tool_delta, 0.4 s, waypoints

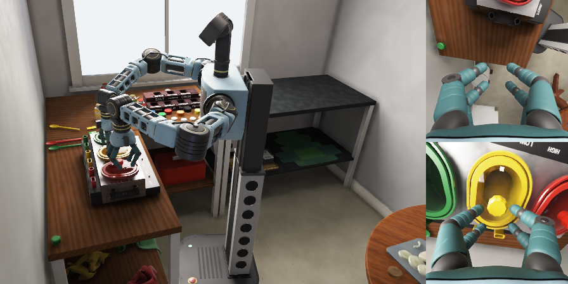R -412 852 1437, -1 100 -1, 56 0 -83, 41, tips 19 -29 131, 19 29 131, -19 28 131, -19 -28 131. L -273 735 1114, 1 100 0, 86 -1 51, 31, tips 18 23 131, 19 -24 131, -19 -23 131, -19 23 131. Base. Camera 1013, 3 49 87, 100 -6 0

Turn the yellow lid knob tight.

R511518500497500374500t500500500i500500500m500500500r500500500 L500500500501500500501t500500499i500500500m500501500r500499500 B500500500
